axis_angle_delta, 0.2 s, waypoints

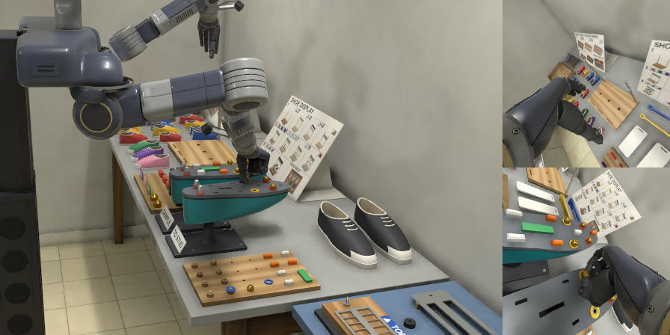R 499 23 154, 4 3 -100, 66 75 5, 5, tips 17 33 106, 19 60 108, 6 45 63, -10 42 56, -22 41 51. L 540 559 428, -1 0 -100, -34 -94 1, 96, tips 15 12 123, 21 -106 124, 4 -106 125, -13 -107 122, -28 -104 102. Base. Camera -42 -1451 753, 33 88 -33, 94 -33 6

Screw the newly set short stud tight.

right position: -0.1 0.0 -0.1; rotation: 0.04 0.02 -1.00 11.0; gripper: 0.0; thumb: 0.2 0.9 -0.4; index: 0.1 -0.9 -0.5; middle: 0.0 0.0 0.0; ring: 0.0 0.0 0.0; little: 0.0 0.0 0.0
left position: 0.0 0.0 0.0; rotation: -0.32 -0.46 -0.83 0.1
base: 0.0 0.0 0.0
